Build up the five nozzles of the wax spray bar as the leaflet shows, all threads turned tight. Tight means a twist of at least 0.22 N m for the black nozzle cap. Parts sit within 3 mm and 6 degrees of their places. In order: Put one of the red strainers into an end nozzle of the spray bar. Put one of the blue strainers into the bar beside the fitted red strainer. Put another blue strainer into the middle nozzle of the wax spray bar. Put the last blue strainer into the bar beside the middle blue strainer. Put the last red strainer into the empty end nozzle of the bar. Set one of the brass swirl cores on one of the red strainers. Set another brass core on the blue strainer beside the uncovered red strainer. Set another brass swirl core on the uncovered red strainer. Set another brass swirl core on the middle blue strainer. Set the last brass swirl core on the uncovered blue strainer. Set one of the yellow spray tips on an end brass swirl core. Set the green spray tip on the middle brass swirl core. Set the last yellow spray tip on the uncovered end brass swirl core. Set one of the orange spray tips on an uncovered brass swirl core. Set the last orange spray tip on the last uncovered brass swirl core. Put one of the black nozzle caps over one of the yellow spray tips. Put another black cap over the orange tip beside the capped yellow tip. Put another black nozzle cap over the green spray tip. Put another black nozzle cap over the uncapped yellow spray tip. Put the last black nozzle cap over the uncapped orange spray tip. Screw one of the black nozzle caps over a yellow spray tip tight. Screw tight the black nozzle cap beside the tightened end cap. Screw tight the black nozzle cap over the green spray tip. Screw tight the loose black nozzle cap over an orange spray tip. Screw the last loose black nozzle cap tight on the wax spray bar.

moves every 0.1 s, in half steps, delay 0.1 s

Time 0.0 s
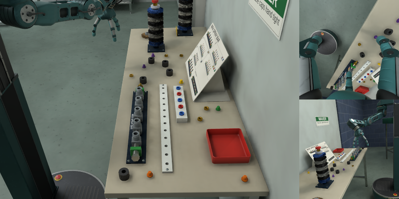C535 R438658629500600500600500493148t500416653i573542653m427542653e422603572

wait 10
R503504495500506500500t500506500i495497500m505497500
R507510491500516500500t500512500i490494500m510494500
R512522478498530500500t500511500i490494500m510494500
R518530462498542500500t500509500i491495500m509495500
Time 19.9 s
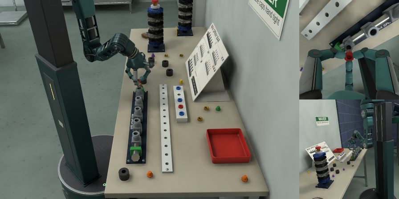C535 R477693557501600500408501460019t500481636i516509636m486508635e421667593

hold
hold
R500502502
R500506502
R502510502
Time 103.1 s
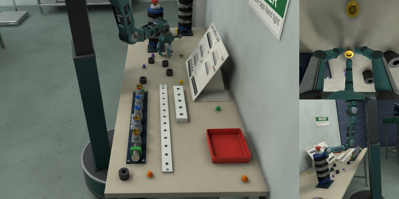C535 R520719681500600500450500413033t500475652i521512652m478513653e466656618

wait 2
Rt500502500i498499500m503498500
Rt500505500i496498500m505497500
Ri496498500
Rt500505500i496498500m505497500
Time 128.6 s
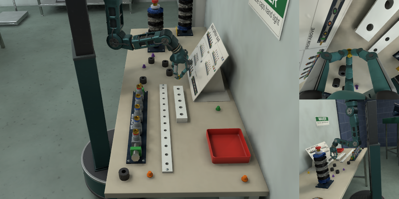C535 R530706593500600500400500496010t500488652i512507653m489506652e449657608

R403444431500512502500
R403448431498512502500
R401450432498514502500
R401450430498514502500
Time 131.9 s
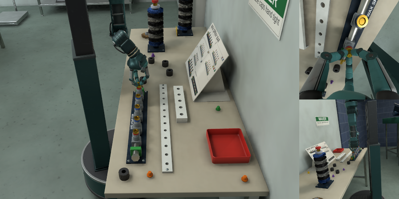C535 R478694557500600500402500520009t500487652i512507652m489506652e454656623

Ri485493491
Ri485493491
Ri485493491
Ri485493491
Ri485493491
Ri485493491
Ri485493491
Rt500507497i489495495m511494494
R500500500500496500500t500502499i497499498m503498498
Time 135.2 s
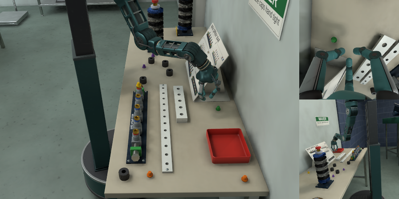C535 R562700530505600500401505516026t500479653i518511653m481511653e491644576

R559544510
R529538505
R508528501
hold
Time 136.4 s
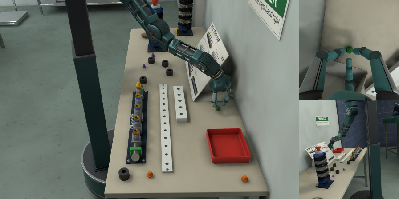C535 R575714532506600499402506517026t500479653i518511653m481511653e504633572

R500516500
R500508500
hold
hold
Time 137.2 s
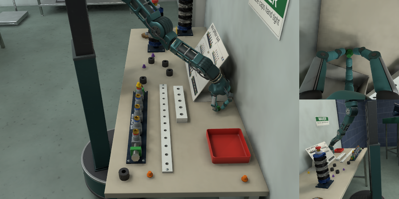C535 R575718533506600499402506517021t500481653i516509653m483510653e507629569

Rt500505500i495497500m505497500
Rt500505500i495497500m505497500
Rt500505500i495497500m505497500
Rt500503498i496498497m505497497
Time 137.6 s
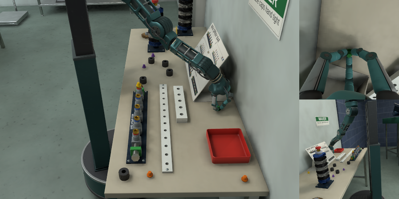C535 R575718532506600499402506517012t500486653i512507654m488507654e507629569

Rt500507496i491495494m510494494
Rt500511494i486492491m514492491
Rt500511494i486492491m514492491
R500494500
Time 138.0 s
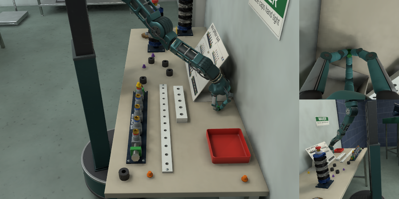C535 R575718532506600499402506517010t500487652i512507653m489507653e507629569

R500486500t500510495
R489472498
R471458495
R452448492
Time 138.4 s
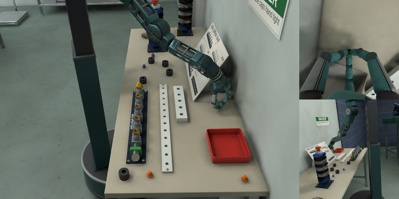C535 R574714532506600499402506516010t500487652i512507652m489507653e504633571

R425446486500502502500
R401446480
R385452477
R378456476500500502500
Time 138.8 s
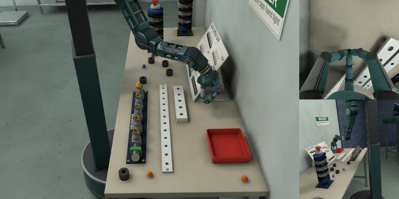C535 R557703529506600499402506517010t500487652i512507652m489507653e490644577

R376460474501500504500
R376460474
R376462474501500504500
R376462474501500504500
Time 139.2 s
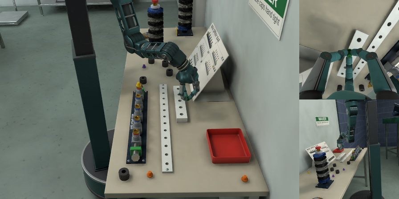C535 R532695525505600499402505518010t500487652i512507652m489507653e476651581

R376462474501500504500
R376460474501500504500
R376460473501500504500
R376464473501500504500
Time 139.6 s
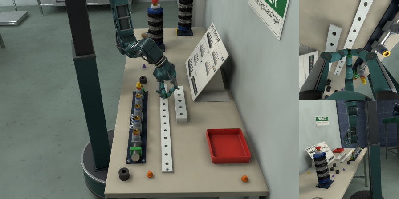C535 R506687520503600499402503518010t500487652i512507652m489507653e466653582

R382470475501500504500
R393478478501502504500
R415496480
R438514484
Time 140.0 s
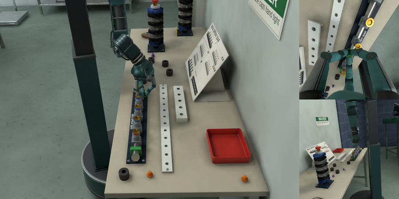C535 R483682516501600500402501519010t500487652i512507652m489507653e459653579

R466522492t500509496i485492492m515492491
R487522498
R498514500500500502500
R500506500
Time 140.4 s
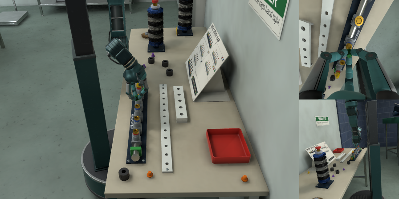C535 R477686514501600500402501519010t500487652i512507653m489507653e457653579

hold
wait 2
R502502500
R502508500
R500512500
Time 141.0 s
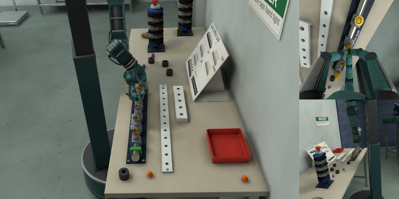C535 R477686514500600500402500519010t500487652i512507653m489507653e457653579

R500512500
R500512500
R500512500
R500512500
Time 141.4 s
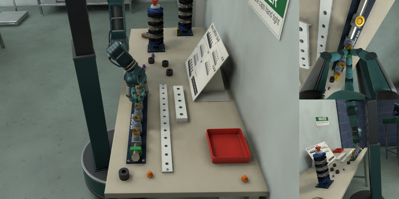C535 R477689514500600500402500519010t500487652i512507653m489507653e457653580

R500512500
R500512500
R500512500
R500512500
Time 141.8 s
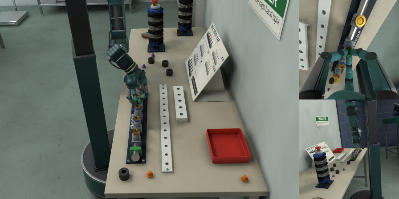C535 R477691514500600500402500519010t500487652i512507653m489507653e457653580

R500512500
R500512500
R500510500
hold
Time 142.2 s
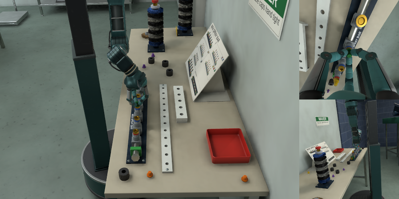C535 R477694514500600500402500519010t500487652i512507653m489507653e457654581

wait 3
Ri485492491m515493491
Ri485492491m515493491
Ri485492491m515493491
Ri485492491m515493491
Rt500509496i486493492m514493492
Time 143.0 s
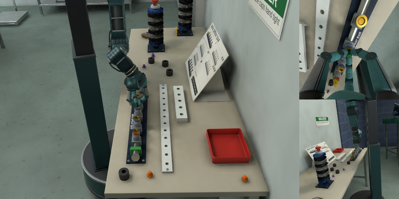C535 R477694514500600500402500519010t500487652i512507653m488507653e457654581

R500502502500502500500t500504498i493496496m507497496
R500502502500506500500t500499500i500500501m500500501
R500502500500506500500i501501500m499501500
Rt500499500i502501500m498501500
Rt500498499i502501499m498501499
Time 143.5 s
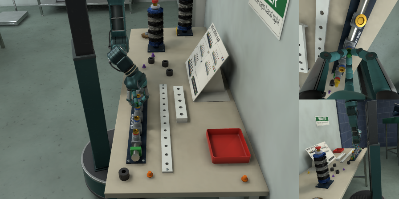C535 R477694514500600500402500522012t500485653i513507653m487507653e457654582

Rt500497500i503502500m497502500
R500492500t500494500i506503500m494503500
R500476502
R506456513500496500500i503502500m497502500
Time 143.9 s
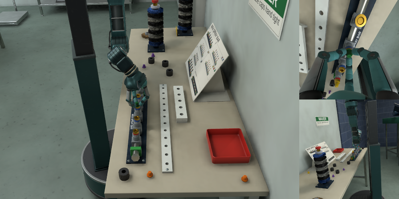C535 R477694514500600500403500522020t500482652i516509653m484509653e457654582

R519440529500492500500
R538438556498484500500
R555448586498478500500
R567460606498474500500
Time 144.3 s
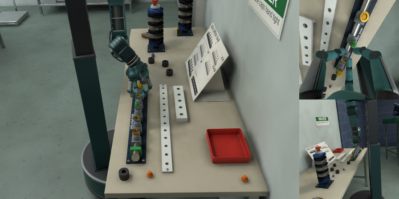C535 R481683520500600499401500517026t500479652i519511653m481511653e458654583

R572468613500474500500
R572474613500474500500
R572476613500474500500
R572476612498474498500
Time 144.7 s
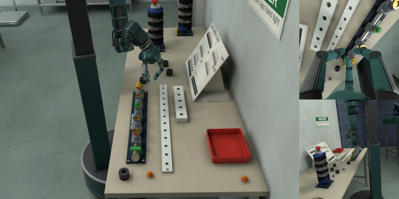C535 R495676542500600497400500498026t500479652i519511653m481511653e460656594

R572476613498472498500
R574474613500472498500
R574474613500472498500
R574474613500474498500
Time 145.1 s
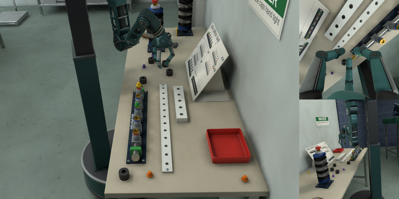C535 R510671565500600495402499479026t500479652i519511653m481511653e460657601

R574476613500474498500
R574476613500474498500
R574476613500472498500
R576474615500472498500
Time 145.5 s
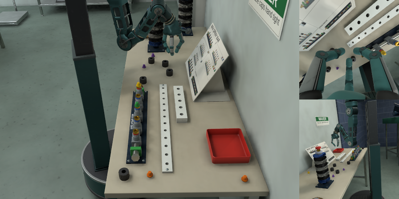C535 R524666588502600493408499461026t500479652i519511653m481511653e466657602

R576474613500474498500
R576474615500474498500
R574476613500472498500
R574474615499472496500
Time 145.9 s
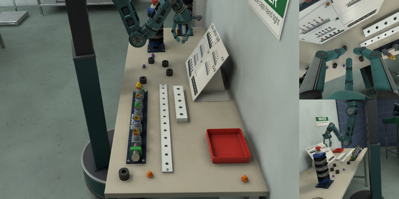C535 R540660611504600492417499445026t500479652i519511653m481511653e481654606

R574474613499472496500
R574474613499474496500
R574474613500474498500
R574476613499472496500
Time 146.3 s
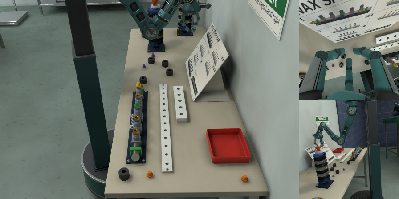C535 R555655634507599492429499430026t500479652i519511653m481511653e496647616

R574478613499472496500
R569492608499474496500
R566514602502476498500
R557546584502478498500
